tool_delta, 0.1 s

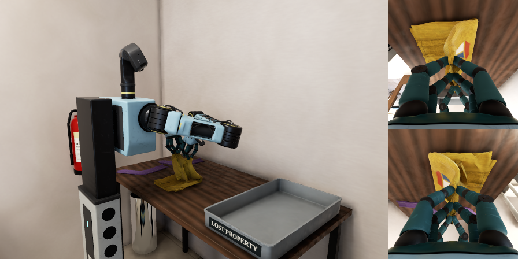R -33 396 1366, -19 95 24, -72 2 -69, 0, tips 19 -5 132, 19 11 132, -19 6 133, -19 -5 133. L -100 396 1446, 20 95 -24, 81 -3 58, 0, tips 19 4 132, 19 -13 131, -19 -5 132, -19 6 132. Base. Camera 562, 0 18 98, 100 0 0

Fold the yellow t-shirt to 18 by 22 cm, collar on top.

R504522517502500497500t500511495i500485494m500483492r500517492 L504478517498501503499t500491496i500513495m500514494r500486493 B500500500
